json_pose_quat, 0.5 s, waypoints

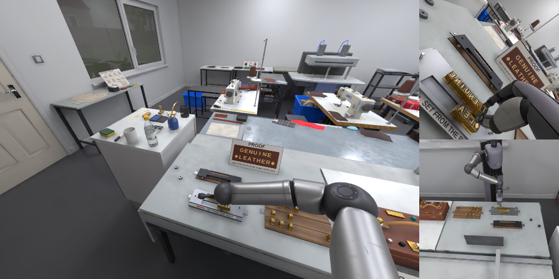R 530 -68 80, 0 0 -100, 95 -31 0, 4, tips 13 28 104, 13 52 106, 6 38 52, -8 36 47. Base. Camera 140 -1 671, 82 0 -57, 0 -100 0
{"arm": {"position": [0.530, -0.068, 0.080], "rotation": [0.000, -0.808, -0.589, 0.003], "gripper": 0.004, "thumb": [0.013, 0.028, 0.104], "index": [0.013, 0.052, 0.106], "middle": [0.006, 0.038, 0.052], "ring": [-0.008, 0.036, 0.047]}, "base": [0.000, 0.000, 0.000]}

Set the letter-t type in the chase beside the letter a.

{"arm": {"position": [0.541, -0.026, 0.049], "rotation": [0.001, -0.807, -0.590, 0.000], "gripper": 0.000, "thumb": [0.014, 0.038, 0.101], "index": [0.014, 0.041, 0.102], "ring": [-0.008, 0.036, 0.048]}}
